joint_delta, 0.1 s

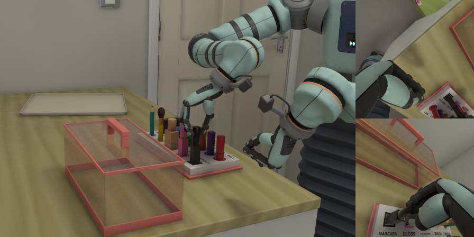R joints 54 46 -53 109 82 -138 156, 502 -213 902, 0 0 -100, 70 -72 0, 11, tips 12 27 104, 20 50 105, 6 50 105. L joints 56 13 -23 64 103 -109 151, 540 -35 916, -18 -95 -25, -2 -25 97, 0, tips 10 -33 103, 18 -39 104, 3 -42 105. Torso joints 264. Base. Camera 1196 424 1195, -68 -68 -27, -72 70 4

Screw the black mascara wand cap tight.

R501500499499506495508499t500499500i500501500m500501500 L500500500500500500501500t501498499i501498500m500501499 B500500500
